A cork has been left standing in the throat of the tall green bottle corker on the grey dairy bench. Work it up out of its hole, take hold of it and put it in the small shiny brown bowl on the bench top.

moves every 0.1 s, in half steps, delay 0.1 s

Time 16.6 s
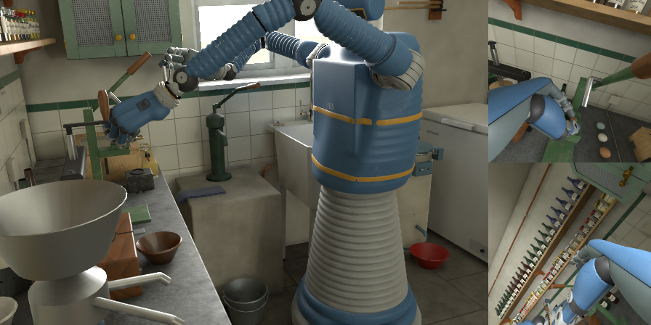C517 R446529699499493400404472503154t526483696i537667698m507668700r478668694e526515854 L393585605456573552573496568001t537442699i538400699m511430620r482435607e546484591

L504468500
L504464500
L510464497
L520464493
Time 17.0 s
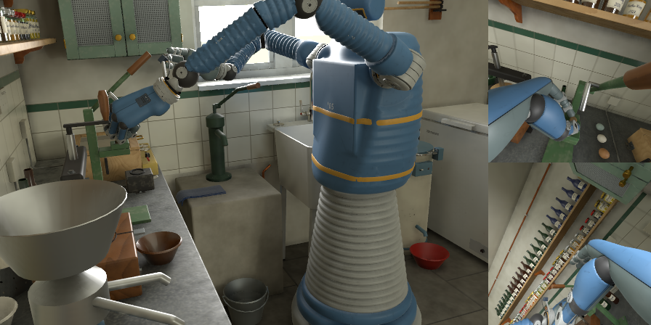C517 R446529699499493400404472503154t526483696i537667698m507668700r478668694e526515854 L393580605456573552573496568001t537442698i538400699m511430620r482435607e547483590

L541474484
L560486474
L578494466
L588498464
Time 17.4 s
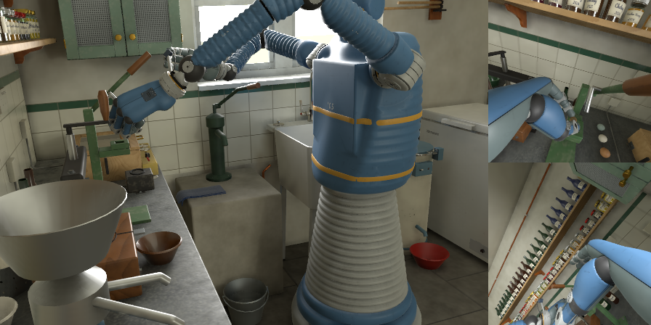C517 R446529699499493400404472503154t526483696i537667698m507668700r478668694e526515854 L399577602455573552573497568001t537442698i538400699m511430620r482435607e552477589

L587498466
L579500469
L553500480
hold
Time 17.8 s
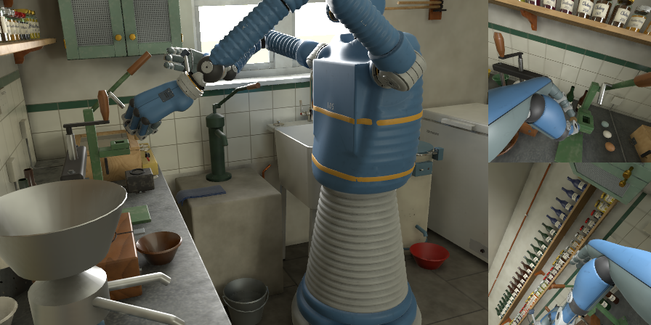C517 R446529699499493400404472503154t526483696i537667698m507668700r478668694e526515854 L413576596454572551573498568001t537442698i538400699m511430620r482435607e560469587

hold
hold
hold
hold
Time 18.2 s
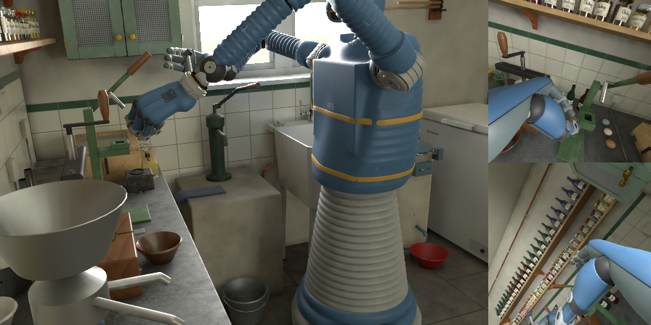C517 R446529699499493400404472503154t526483696i537667698m507668700r478668694e526515854 L415577595455573552573496568001t537442698i538400699m511430620r482435607e562468585

L513514473
L522534444498500499500
L532556414499492497500e487532473
L535566402500482496500e473524509
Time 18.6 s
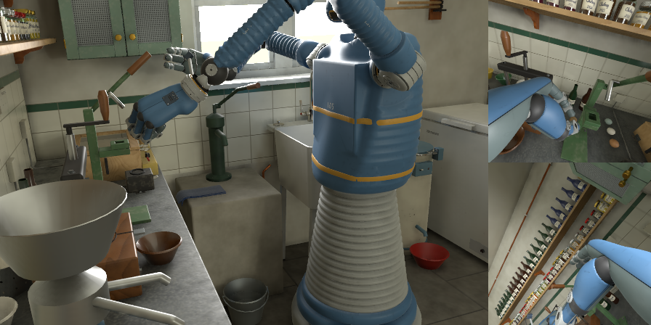C517 R446529699499493400404472503154t526483696i537667698m507668700r478668694e526515854 L417580590456574551573497568001t537442698i538400699m511430620r482435607e562469582

L536564411501470492500e455508564
L530554424498462488500e441502604
L528546436496456488500e434504633
L524540441494454487500
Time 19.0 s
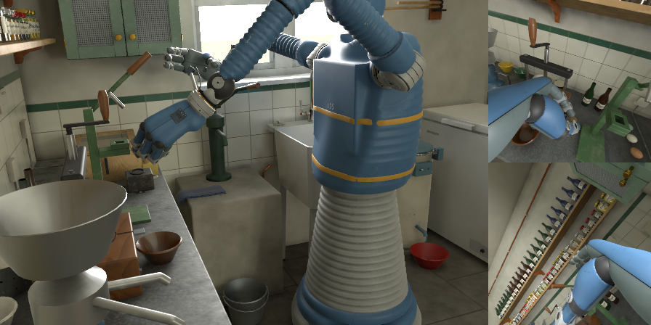C517 R446529699499493400404472503154t526483696i537667698m507668700r478668694e526515854 L422592575451575545561493579001t537442698i538400699m511430620r482435607e558470587

L522540444494454487500
L521540446494454487500
L520540450494454487500
L519540454494454487500
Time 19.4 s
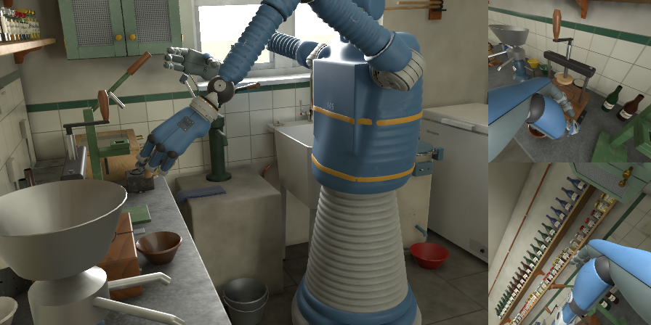C517 R446529699499493400404472503154t526483696i537667698m507668700r478668694e526515854 L425599564447579530538490592001t537442698i538400699m511430620r482435607e550471608

L517538457494454487500
L516538459493454486500
L516540459493454486500
L516542461494454487500
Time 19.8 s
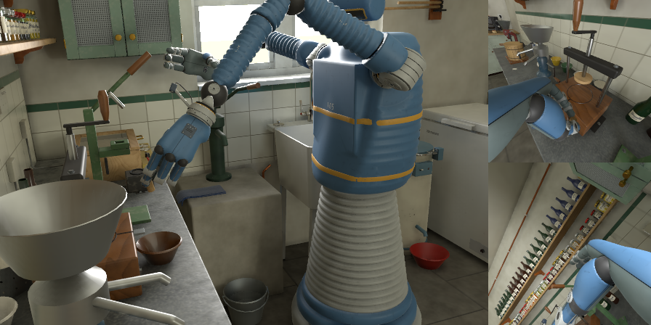C517 R446529699499493400404472503154t526483696i537667698m507668700r478668694e526515854 L428607556448584515512490599001t537442698i538400699m511430620r482435607e541479625

L516544461494456487500
L514546460494456487500e454598535
L514550460494456489500e457596511
L514554458494456489500e459594484
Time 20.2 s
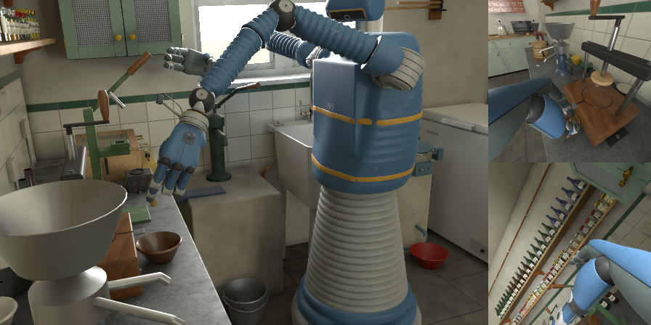C517 R446529699499493400404472503154t526483696i537667698m507668700r478668694e526515854 L430615548453588501486491599001t537442698i538400699m511430620r482435607e534492635

L515562457496456490500e462596461
L514568454496458490500e464600440
L515570452497462490500e468602429
L513564456497470492500e473600433
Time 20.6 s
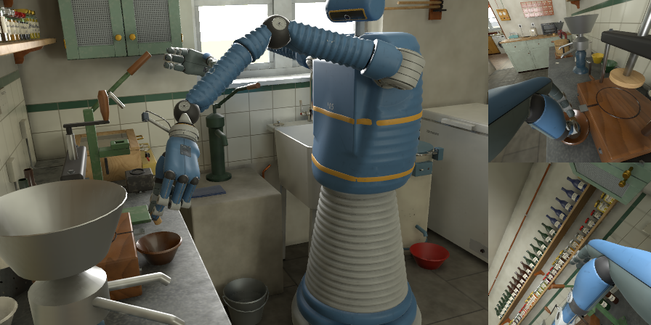C517 R446529699499493400404472503154t526483696i537667698m507668700r478668694e526515854 L432626540461591487460496592001t537442698i538400699m511430620r482435607e529505631

L512544470497480497500
R504496500 L508522486
L506502496499500502500
hold
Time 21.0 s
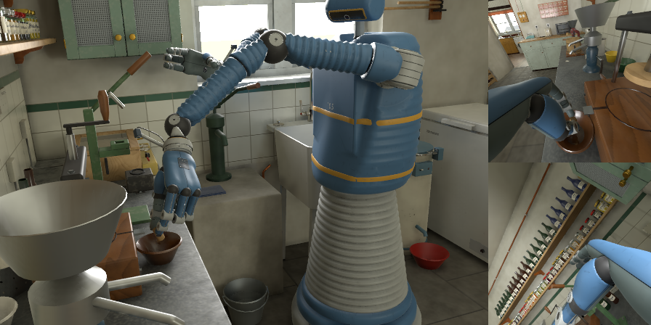C517 R446529699499493400404472503154t526483696i537667698m507668700r478668694e526515854 L434634535466592482449498586001t537442698i538400699m511430620r482435607e526516623

hold
L503500499
hold
hold
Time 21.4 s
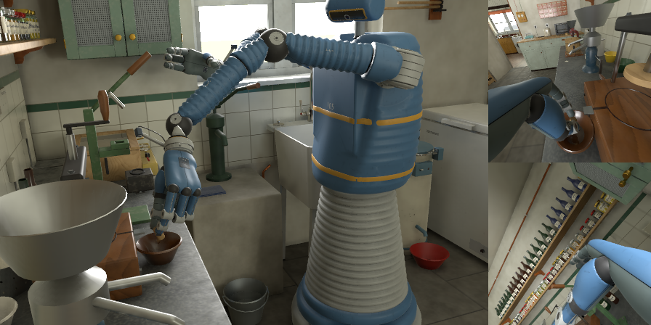C517 R446529699499493400404472503154t526483696i537667698m507668700r478668694e526515854 L434634535465592482451498587001t537442698i538400699m511430620r482435607e526516624

L501498498
L501498498
hold
hold
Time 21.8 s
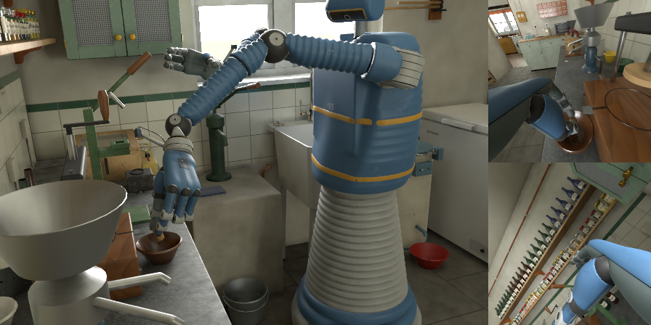C517 R446529699499493400404472503154t526483696i537667698m507668700r478668694e526515854 L434634535465592482451498587001t537442698i538400699m511430620r482435607e526516623

hold
hold
L504512500
L504528500
L505544498
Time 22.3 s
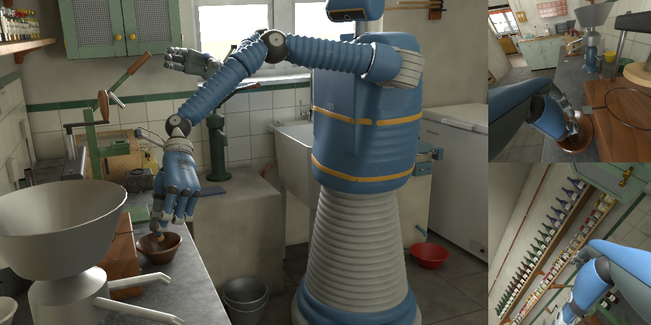C517 R446529699499493400404472503154t526483696i537667698m507668700r478668694e526515854 L434635535465592482451498587001t537442698i538400699m511430620r482435607e526517623

L503550497
L503544497
L505540498
L503530499
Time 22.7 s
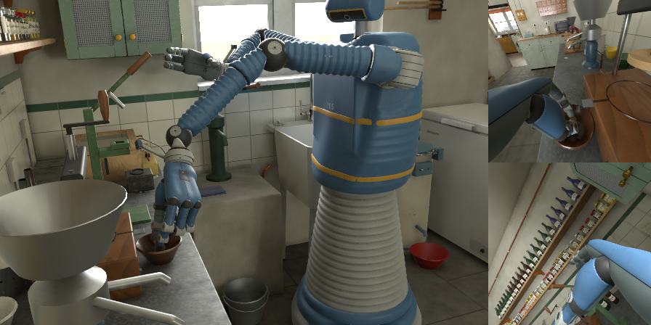C517 R446529699499493400404472503154t526483696i537667698m507668700r478668694e526515854 L434643534466592482450498587001t537442698i538400699m511430620r482435607e524523622

L503524499
hold
hold
hold
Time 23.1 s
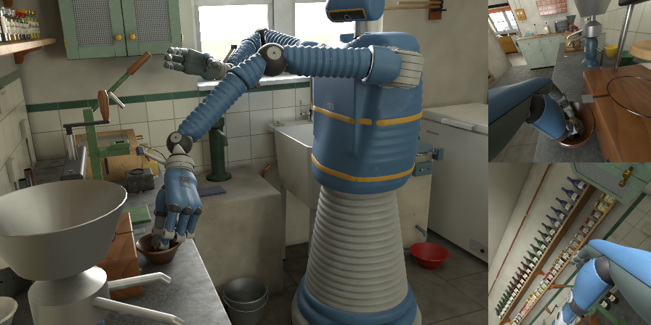C517 R446529699499493400404472503154t526483696i537667698m507668700r478668694e526515854 L434647534465592482450498587001t537442698i538400699m511430620r482435607e524527622

hold
hold
hold
L506498502
hold
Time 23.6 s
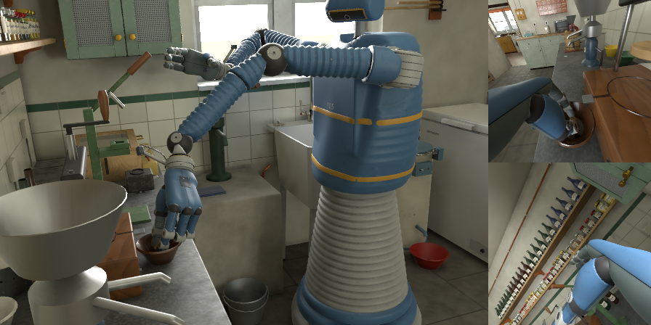C517 R446529699499493400404472503154t526483696i537667698m507668700r478668694e526515854 L434647534465592482451498587001t537442698i538400699m511430620r482435607e524527622

hold
hold
hold
Lt504506500i500497500
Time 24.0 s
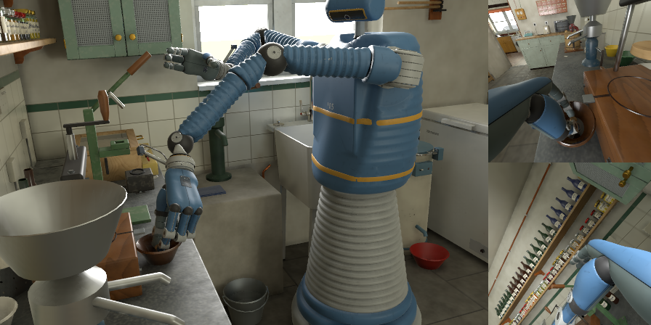C517 R446529699499493400404472503154t526483696i537667698m507668700r478668694e526515854 L434647534465592482451498587001t537442698i538400699m511430620r482435607e524527622

Lt507505499
Lt508504499i500496500
Lt502506499i500497500
Lt495507501
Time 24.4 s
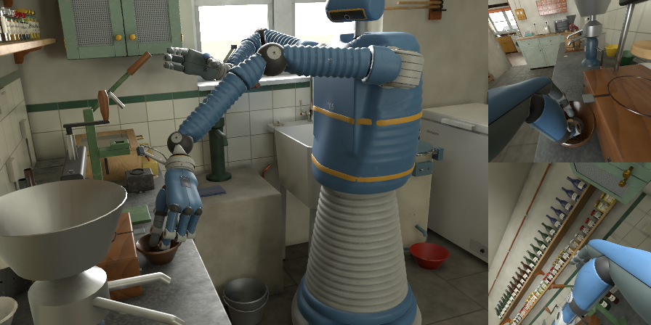C517 R446529699499493400404472503154t526483696i537667698m507668700r478668694e526515854 L434648534465592482451498587008t545447697i538396699m511430620r482435607e524527622

Lt492506501i499500501
Li499502501
Lt497501500i500501500
Li500501500
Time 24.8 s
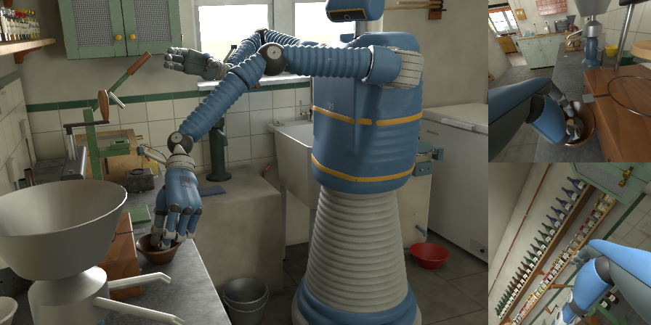C517 R446529699499493400404472503154t526483696i537667698m507668700r478668694e526515854 L434648534465592482451498587014t537453698i537396700m511430620r482435607e524527622

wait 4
L503496499
hold
hold
L504472500
L508446501
L511414504
L520398508500498500500e513432505
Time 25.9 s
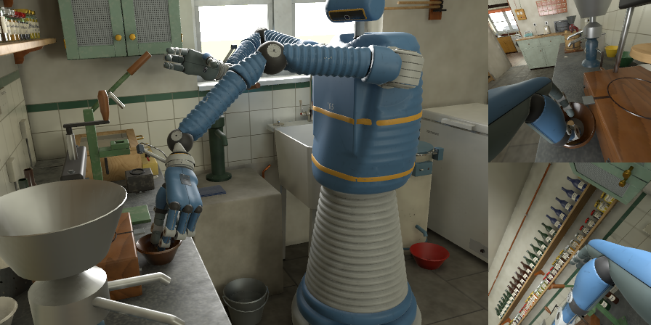C517 R446529699499493400404472503154t526483696i537667698m507668700r478668694e526515854 L434644534465592482451498587014t537453698i537396700m511430620r482435607e524524623

L537392515496500505500e522406515
L556396522494500510500e531390530
L573404533489504517500e538392567
L583412540487504521500e541404585
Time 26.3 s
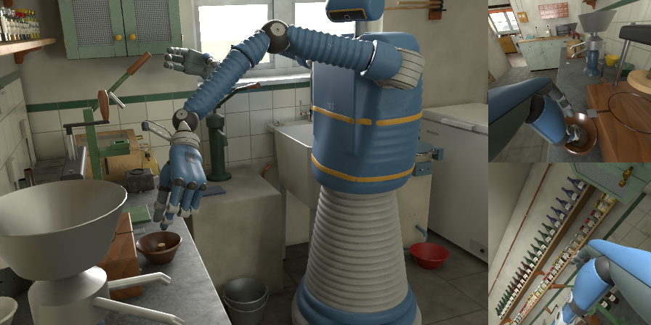C517 R446529699499493400404472503154t526483696i537667698m507668700r478668694e526515854 L439627536462590480451498587014t537453698i537396700m511430620r482435607e528506628

L586418539486502520500e546412574
L583424535486502518500e548416543
L572434531490500513500e545422516
L557444525e539434498
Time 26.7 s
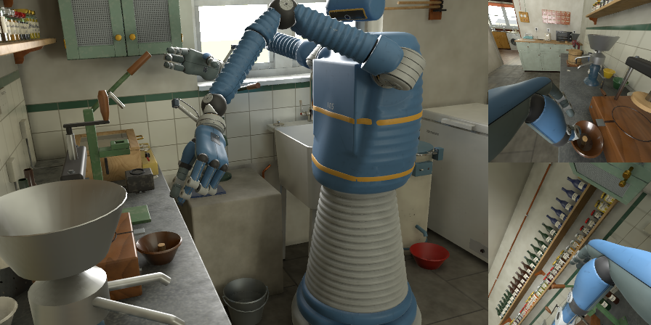C517 R446529699500493400404471503154t526483696i537667698m507668700r478668694e526515854 L452612543449582474454499589014t537453698i537396700m511430620r482435607e537488644

L535462516e525456486
hold
hold
hold
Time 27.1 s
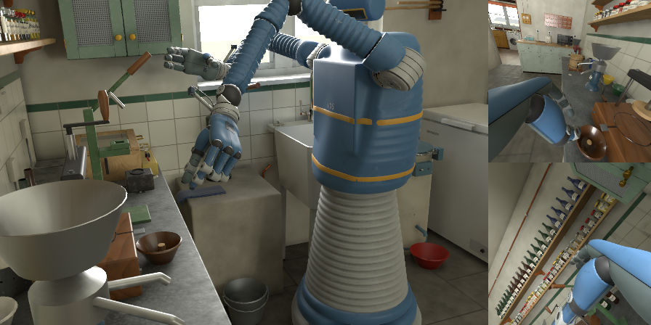C517 R446529699499493400404472503154t526483696i537667698m507668700r478668694e525515853 L459604546446579472454500589014t536453698i537396700m511430620r482435607e543479647

L501498496
hold
hold
hold
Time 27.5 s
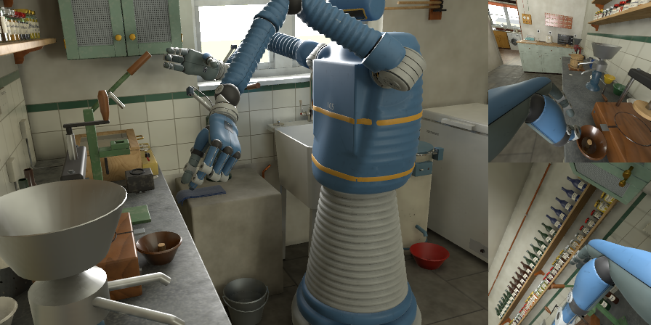C517 R446529699499493400404472503154t526483696i537667698m507668700r478668694e526515854 L459605546447580472454500589014t537453698i537396700m511430620r482435607e543479645

hold
hold
hold
hold
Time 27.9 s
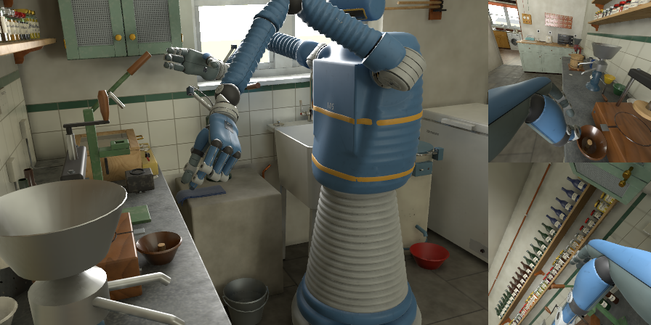C517 R446529699499493400404472503154t526483696i537667698m507668700r478668694e526515854 L459605546447580472454500589014t537453698i537396700m511430620r482435607e543479645

hold
hold
hold
hold
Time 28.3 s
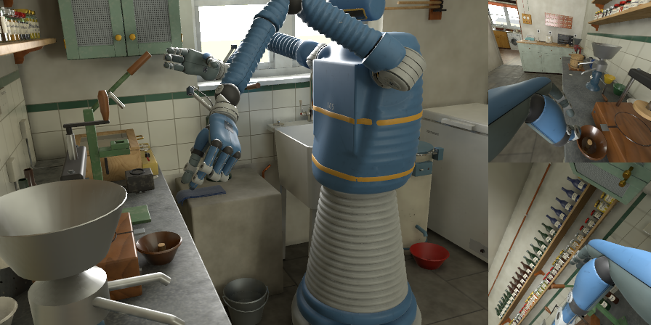C517 R446529699499493400404472503154t526483696i537667698m507668700r478668694e526515854 L459605546447580472454500589014t537453698i537396700m511430620r482435607e543479645

done
